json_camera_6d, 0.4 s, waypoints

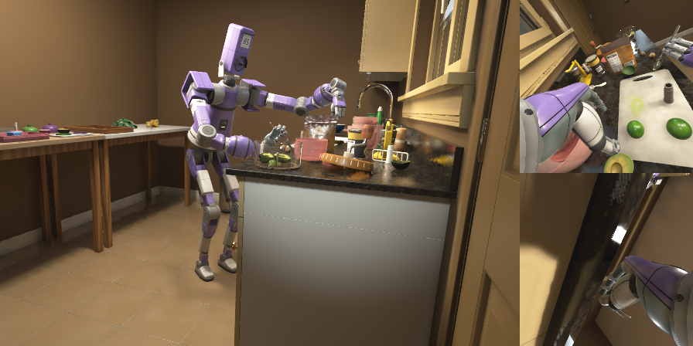R 105 -184 1599, 13 0 -99, 64 -77 8, 0, tips 16 40 124, 22 53 126, 4 53 124, -12 48 121. L 391 -270 1785, -14 98 17, -6 -18 98, 42, tips 15 -7 124, 15 -86 125, 6 -43 74, -10 -40 66. Base. Camera 1099, 4 -98 -19
{"right": {"position": [0.105, -0.184, 1.599], "rotation": [0.759, 0.643, 0.100, 0.638, -0.766, 0.080], "gripper": 0.000, "thumb": [0.016, 0.040, 0.124], "index": [0.022, 0.053, 0.126], "middle": [0.004, 0.053, 0.124], "ring": [-0.012, 0.048, 0.121]}, "left": {"position": [0.391, -0.270, 1.785], "rotation": [-0.989, -0.124, -0.081, -0.058, -0.178, 0.982], "gripper": 0.042, "thumb": [0.015, -0.007, 0.124], "index": [0.015, -0.086, 0.125], "middle": [0.006, -0.043, 0.074], "ring": [-0.010, -0.040, 0.066]}, "base": [0.000, 0.000, 0.000]}

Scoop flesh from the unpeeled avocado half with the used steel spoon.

{"right": {"position": [0.105, -0.184, 1.598], "rotation": [0.760, 0.642, 0.100, 0.637, -0.766, 0.080], "gripper": 0.000, "thumb": [0.016, 0.051, 0.120], "index": [0.020, 0.046, 0.123], "middle": [0.004, 0.052, 0.124], "ring": [-0.012, 0.047, 0.120]}, "left": {"position": [0.422, -0.242, 1.842], "rotation": [-1.000, -0.016, -0.009, -0.006, -0.189, 0.982], "gripper": 0.042, "thumb": [0.015, -0.007, 0.124], "index": [0.015, -0.086, 0.125], "middle": [0.006, -0.043, 0.074], "ring": [-0.010, -0.040, 0.066]}, "base": [0.000, 0.000, 0.000]}
